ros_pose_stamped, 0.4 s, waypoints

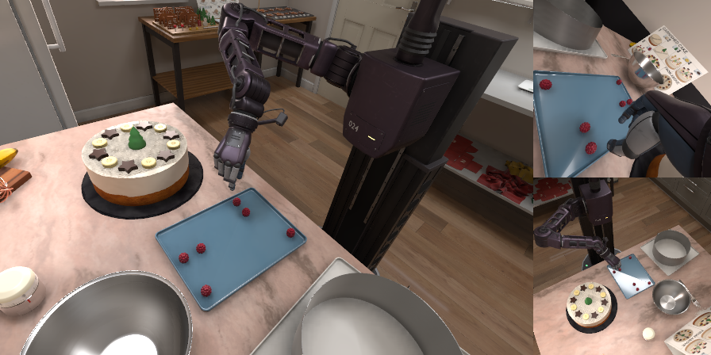R 466 -44 94, 3 2 -100, 77 63 3, 17, tips 12 18 104, 13 60 105, 5 36 62, -8 34 56, -18 33 50. Base. Camera 705 366 527, -47 -59 -66, -83 54 11
pose: {position: {x: 0.4659, y: -0.0439, z: 0.0942}, orientation: {x: 0.427, y: 0.904, z: 0.014, w: 0.008}}
gripper: {position: 0.0173}
thumb: {thumb_x: 0.0124, thumb_y: 0.0182, thumb_z: 0.1045}
index: {index_x: 0.0129, index_y: 0.0600, index_z: 0.1051}
middle: {middle_x: 0.0053, middle_y: 0.0362, middle_z: 0.0625}
ring: {ring_x: -0.0083, ring_y: 0.0335, ring_z: 0.0557}
little: {little_x: -0.0181, little_y: 0.0327, little_z: 0.0498}
base: {forward: 0.0000, left: 0.0000, turn_left: 0.000}

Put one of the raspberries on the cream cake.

pose: {position: {x: 0.4545, y: -0.0166, z: 0.0595}, orientation: {x: 0.416, y: 0.909, z: 0.014, w: 0.007}}
gripper: {position: 0.0175}
thumb: {thumb_x: 0.0126, thumb_y: 0.0188, thumb_z: 0.1045}
index: {index_x: 0.0129, index_y: 0.0591, index_z: 0.1050}
middle: {middle_x: 0.0053, middle_y: 0.0364, middle_z: 0.0619}
ring: {ring_x: -0.0083, ring_y: 0.0335, ring_z: 0.0558}
little: {little_x: -0.0176, little_y: 0.0327, little_z: 0.0490}
base: {forward: -0.0001, left: 0.0000, turn_left: 0.000}
